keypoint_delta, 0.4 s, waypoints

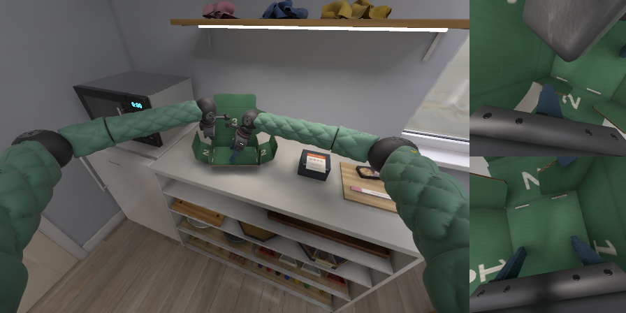R -14 542 711, -43 90 0, 0 0 100, 89. L -116 474 758, 0 91 42, 1 42 -91, 0. Base. Head 0 38. Camera 560, 0 62 78, 100 0 0

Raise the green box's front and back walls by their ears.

R499512499502500495501501504 L500510492499501496499501496 B500500500 E500501
